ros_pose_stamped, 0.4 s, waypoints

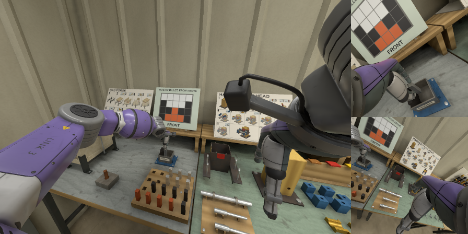R 409 -18 1102, 0 0 -100, 100 0 0, 96, tips 15 -12 123, 21 106 124, 4 106 125, -13 107 122. L 694 394 867, 6 6 -100, -94 -32 -7, 13, tips 15 -27 124, 15 -67 125, 6 -43 73, -10 -41 65. Base. Camera 188 45 1279, 82 46 -34, 49 -87 0
right_pose: {position: {x: 0.4088, y: -0.0176, z: 1.1024}, orientation: {x: -0.707, y: -0.707, z: 0.000, w: 0.000}}
right_gripper: {position: 0.0960}
right_thumb: {thumb_x: 0.0150, thumb_y: -0.0121, thumb_z: 0.1231}
right_index: {index_x: 0.0211, index_y: 0.1057, index_z: 0.1242}
right_middle: {middle_x: 0.0039, middle_y: 0.1063, middle_z: 0.1253}
right_ring: {ring_x: -0.0125, ring_y: 0.1067, ring_z: 0.1216}
left_pose: {position: {x: 0.6940, y: 0.3944, z: 0.8667}, orientation: {x: -0.813, y: 0.580, z: -0.005, w: 0.042}}
left_gripper: {position: 0.0131}
left_thumb: {thumb_x: 0.0149, thumb_y: -0.0269, thumb_z: 0.1239}
left_index: {index_x: 0.0154, index_y: -0.0667, index_z: 0.1251}
left_middle: {middle_x: 0.0063, middle_y: -0.0432, middle_z: 0.0727}
left_ring: {ring_x: -0.0102, ring_y: -0.0406, ring_z: 0.0654}
base: {forward: 0.0000, left: 0.0000, turn_left: 0.000}

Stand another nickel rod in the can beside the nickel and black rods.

right_pose: {position: {x: 0.4085, y: -0.0176, z: 1.1029}, orientation: {x: -0.707, y: -0.707, z: 0.000, w: 0.000}}
left_pose: {position: {x: 0.5938, y: 0.3005, z: 0.8677}, orientation: {x: -0.803, y: 0.596, z: -0.009, w: 0.024}}
left_gripper: {position: 0.0132}
left_thumb: {thumb_x: 0.0148, thumb_y: -0.0270, thumb_z: 0.1239}
left_index: {index_x: 0.0149, index_y: -0.0661, index_z: 0.1249}
left_middle: {middle_x: 0.0062, middle_y: -0.0432, middle_z: 0.0743}
left_ring: {ring_x: -0.0102, ring_y: -0.0403, ring_z: 0.0661}
